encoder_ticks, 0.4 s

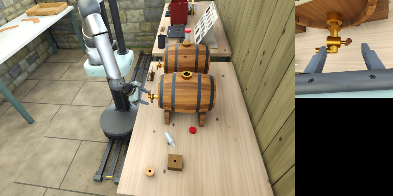R joints -35 42 0 114 69 45 67, 339 393 140, -34 56 -75, 93 9 -36, 66. Torso joints 539. Base. Camera 1079 591 868, -70 -18 -69, -16 98 -10
1648,2531,2052,3349,2828,2555,2813,66,539,0,0,2048

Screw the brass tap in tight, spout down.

1760,2523,2119,3432,3012,2507,2429,66,539,0,0,2048
